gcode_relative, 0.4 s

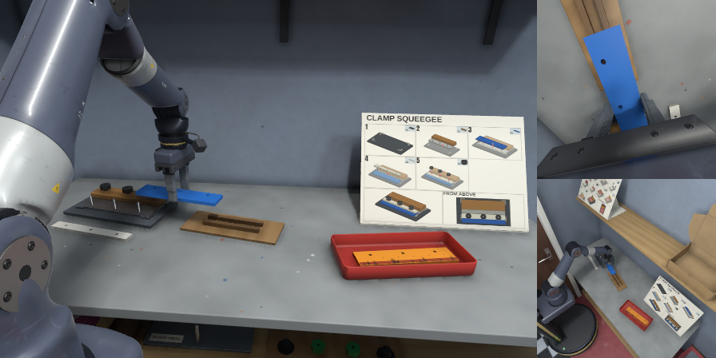R 607 -6 90, 0 0 -100, -98 20 0, 50. Base. Camera -174 -291 458, 92 7 -38, 8 -100 1

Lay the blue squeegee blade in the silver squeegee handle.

G91 G1 X8.2 Y94.8 Z-0.1 A0.0 B0.0 C0.0 S44.9
